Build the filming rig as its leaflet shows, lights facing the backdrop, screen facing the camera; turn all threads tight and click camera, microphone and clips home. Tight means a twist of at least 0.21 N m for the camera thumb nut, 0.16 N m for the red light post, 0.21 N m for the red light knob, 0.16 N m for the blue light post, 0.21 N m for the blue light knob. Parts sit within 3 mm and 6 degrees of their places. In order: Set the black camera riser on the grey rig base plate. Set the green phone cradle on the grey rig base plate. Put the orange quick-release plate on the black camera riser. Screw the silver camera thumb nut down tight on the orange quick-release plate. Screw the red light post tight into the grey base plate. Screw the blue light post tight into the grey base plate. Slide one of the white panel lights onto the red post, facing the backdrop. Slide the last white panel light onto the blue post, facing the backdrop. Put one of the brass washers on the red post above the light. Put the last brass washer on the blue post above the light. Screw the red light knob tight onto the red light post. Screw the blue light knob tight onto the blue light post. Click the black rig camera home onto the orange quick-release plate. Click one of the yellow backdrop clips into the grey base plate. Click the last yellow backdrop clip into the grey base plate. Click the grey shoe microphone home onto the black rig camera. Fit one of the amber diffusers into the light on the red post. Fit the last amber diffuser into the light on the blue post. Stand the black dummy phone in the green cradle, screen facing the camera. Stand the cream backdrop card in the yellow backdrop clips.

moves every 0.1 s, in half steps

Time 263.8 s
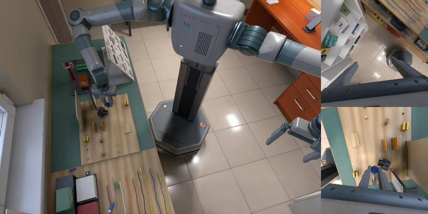C557 R433764424499600500400499496025e401671496 L630681321500600500412500548128e696633372

R467462613500414500500
R465462613502414499500
R462462610502412499500
R458460609502412500500
R454460608502412500500
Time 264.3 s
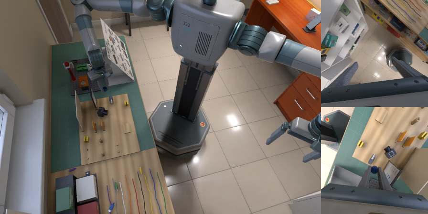C557 R425756448499600500423499437025e402658521 L630681321500600500412500548128e696633372

R450460605500412500500
R446460604500412500500
R445462604500412500500
R441462603502412500500
R439464601502412500500e550454594
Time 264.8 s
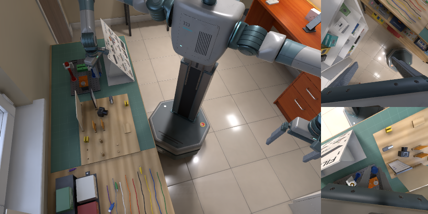C557 R413747470500600499477499403025e411645545 L630681321500600500412500548128e696633372

R435468600502412500500
R435474600500412500500
R431484601502412500500
R431496599502412500500
R433518591502418500500
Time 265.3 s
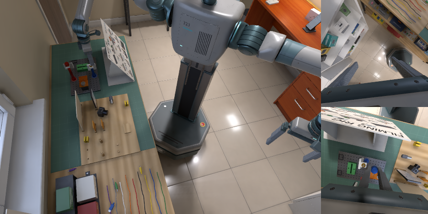C557 R399744491500600500540500408025e422636561 L630681321500600500412500548128e696632372

R440540580500426500500
R458554558500446500500
R475556535500468502500
R492540517501486502500
hold
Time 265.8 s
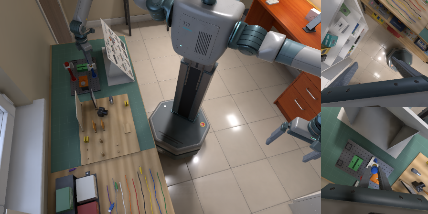C557 R392754501500600500566500425025e422635561 L630681321500600500412500548128e695632372

hold
hold
hold
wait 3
R502498499
hold
